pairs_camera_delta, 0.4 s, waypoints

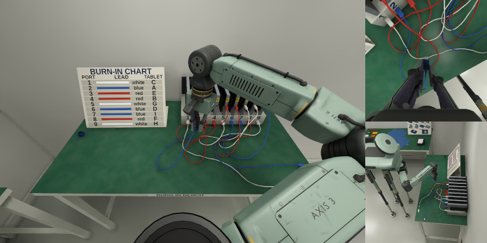R 59 19 550, 0 73 68, 80 41 -43, 11. Base. Head 0 43. Camera 1353, 0 -73 -69

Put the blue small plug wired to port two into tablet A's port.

position x=-24 y=-49 z=+47 rotation rx=+0.5 ry=-19.5 rz=-18.3 grip=-11 | base forward=+0 left=+0 turn_left=+0.0
